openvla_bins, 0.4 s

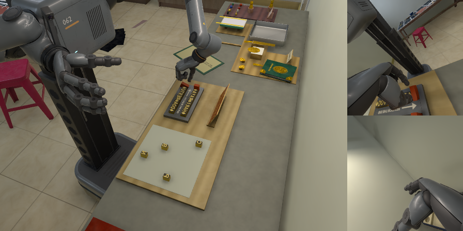R -133 -77 531, 99 13 -2, -11 70 -70, 96, tips 17 -13 122, 29 106 123, 6 107 125, -18 107 121. L 53 -168 1211, 4 70 72, 100 2 -7, 11, tips 16 -27 124, 25 -66 125, 6 -44 75, -13 -40 66. Camera 849, -5 -68 -73

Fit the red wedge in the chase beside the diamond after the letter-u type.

128 128 128 128 128 128 255 128 128 128 128 128 128 128 128 128 128 128 128 127 127 128 106 92 93 35 128 128 128 128 128 128 128 128 128 128 128 128
